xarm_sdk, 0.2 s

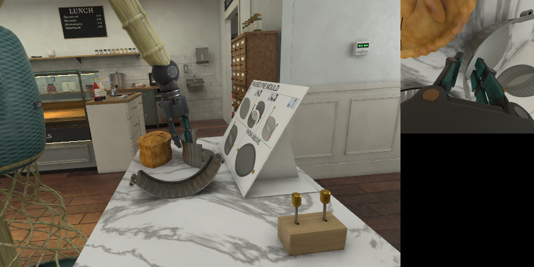R 704 -231 85, 16 1 -99, 98 13 16, 29. Camera 585 -1006 316, 22 94 -26, 97 -24 -6
arm.set_servo_cartesian([703.5, -231.2, 85.3, 170.6, 0.5, 97.2])
arm.set_gripper_position(220)

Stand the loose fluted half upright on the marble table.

arm.set_servo_cartesian([699.8, -233.4, 108.4, 171.1, -0.2, 97.0])
